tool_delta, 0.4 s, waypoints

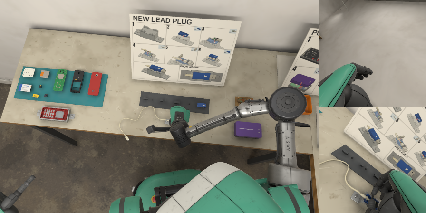R 69 978 259, -1 100 0, 8 0 100, 2, tips 18 33 107, 19 57 108, 7 44 64, -10 42 58, -22 41 52. L -444 765 34, 35 -6 94, 89 35 -30, 96, tips 15 12 123, 21 -106 124, 4 -106 125, -13 -107 122, -28 -104 102. Camera 1012, 1 95 31, 100 -1 0

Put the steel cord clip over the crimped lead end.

R501499501499503506498t500503498i501496498m500500500r500499501l500500500 L500500500501500500500
